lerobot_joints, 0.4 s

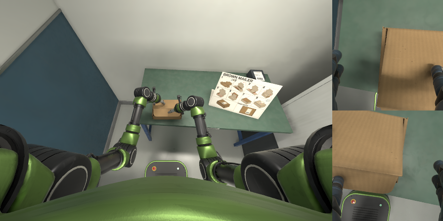R joints -9 0 104 36 -88 79, 523 -95 148, 38 0 -92, 25 -96 10, 126, tips 0 -76 146, 12 74 147, -12 74 147. L joints -11 10 93 31 -81 94, 585 90 144, 31 10 -95, -1 -99 -10, 126, tips 0 75 146, 12 -74 147, -12 -74 147. Torso joints 770. Base. Head 0 62. Camera 97 0 937, 47 0 -88, 0 -100 0
{"right_j1.pos": -8.7, "right_j2.pos": -0.3, "right_j3.pos": 104.0, "right_j4.pos": 36.4, "right_j5.pos": -87.7, "right_j6.pos": 79.1, "right_grip.pos": 100, "right_thumb_x.pos": 0.0, "right_thumb_y.pos": -75.6, "right_thumb_z.pos": 145.7, "right_index_x.pos": 11.5, "right_index_y.pos": 74.2, "right_index_z.pos": 146.7, "right_middle_x.pos": -11.5, "right_middle_y.pos": 74.2, "right_middle_z.pos": 146.5, "left_j1.pos": -10.7, "left_j2.pos": 9.6, "left_j3.pos": 92.5, "left_j4.pos": 31.3, "left_j5.pos": -80.6, "left_j6.pos": 93.7, "left_grip.pos": 100, "left_thumb_x.pos": 0.0, "left_thumb_y.pos": 75.1, "left_thumb_z.pos": 145.7, "left_index_x.pos": 11.5, "left_index_y.pos": -74.3, "left_index_z.pos": 146.9, "left_middle_x.pos": -11.5, "left_middle_y.pos": -73.9, "left_middle_z.pos": 146.9, "t1.pos": 770.1, "forward.pos": 0.0, "left.pos": 0.0, "turn_left.pos": 0.0, "pan.pos": 0.0, "tilt.pos": 62.0}

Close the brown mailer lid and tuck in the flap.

{"right_j1.pos": -8.8, "right_j2.pos": 0.6, "right_j3.pos": 99.8, "right_j4.pos": 36.0, "right_j5.pos": -84.7, "right_j6.pos": 77.4, "right_grip.pos": 100, "right_thumb_x.pos": 0.0, "right_thumb_y.pos": -72.6, "right_thumb_z.pos": 145.7, "right_index_x.pos": 11.5, "right_index_y.pos": 74.1, "right_index_z.pos": 146.8, "right_middle_x.pos": -11.5, "right_middle_y.pos": 74.2, "right_middle_z.pos": 146.7, "left_j1.pos": -10.9, "left_j2.pos": 8.5, "left_j3.pos": 92.6, "left_j4.pos": 31.3, "left_j5.pos": -79.6, "left_j6.pos": 93.4, "left_grip.pos": 100, "left_thumb_x.pos": 0.0, "left_thumb_y.pos": 74.4, "left_thumb_z.pos": 145.6, "left_index_x.pos": 11.5, "left_index_y.pos": -73.5, "left_index_z.pos": 147.0, "left_middle_x.pos": -11.5, "left_middle_y.pos": -73.6, "left_middle_z.pos": 147.0, "t1.pos": 770.0, "forward.pos": 0.0, "left.pos": 0.1, "turn_left.pos": 0.0, "pan.pos": 0.0, "tilt.pos": 62.0}
